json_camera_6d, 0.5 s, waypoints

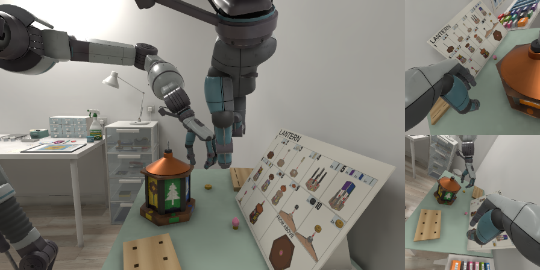R 36 26 339, -1 98 18, 19 -18 97, 3, tips 22 41 153, 24 75 155, 9 54 93. L -8 100 812, -3 98 18, -90 -10 42, 40, tips 21 -28 153, 34 -89 154, 9 -88 154. Base. Camera 371, 2 -98 -18
{"right": {"position": [0.036, 0.026, 0.339], "rotation": [-0.982, -0.048, 0.183, 0.189, -0.175, 0.966], "gripper": 0.003, "thumb": [0.022, 0.041, 0.153], "index": [0.024, 0.075, 0.155], "middle": [0.009, 0.054, 0.093]}, "left": {"position": [-0.008, 0.100, 0.812], "rotation": [-0.427, 0.153, -0.891, -0.904, -0.100, 0.416], "gripper": 0.040, "thumb": [0.021, -0.028, 0.153], "index": [0.034, -0.089, 0.154], "middle": [0.009, -0.088, 0.154]}, "base": [0.000, 0.000, 0.000]}

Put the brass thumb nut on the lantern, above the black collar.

{"right": {"position": [0.037, 0.026, 0.339], "rotation": [-0.982, -0.048, 0.183, 0.189, -0.175, 0.966], "gripper": 0.004, "thumb": [0.021, 0.040, 0.153], "index": [0.024, 0.076, 0.155], "middle": [0.009, 0.054, 0.093]}, "left": {"position": [0.023, 0.163, 0.866], "rotation": [-0.435, 0.151, -0.887, -0.900, -0.101, 0.424], "gripper": 0.040, "thumb": [0.021, -0.027, 0.153], "index": [0.034, -0.088, 0.154], "middle": [0.010, -0.088, 0.154]}, "base": [0.000, 0.000, 0.000]}
